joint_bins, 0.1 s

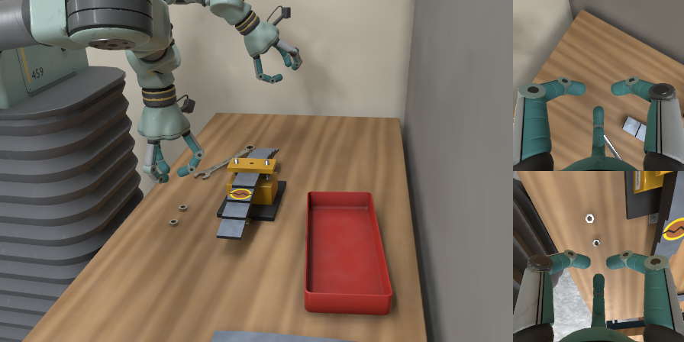R joints 102 14 -114 127 -117 78 -47, 335 -28 948, 1 0 -100, 74 -67 0, 26, tips 0 -21 133, 18 11 132, -18 11 133. L joints 93 75 -96 128 -158 95 -1, 496 419 1039, 57 25 -78, 75 -55 37, 41, tips 0 28 133, 25 -14 133, -25 -14 133. Torso joints 413. Base. Camera 698 -824 1368, -21 87 -44, 98 21 -4

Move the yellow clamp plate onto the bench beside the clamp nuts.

127 124 131 114 132 131 136 48 128 128 128 128 128 128 128 128 128 128 128 128 128 128 128 128 73 128 128 128 128 128 128 128 128 128 128 128 128 128
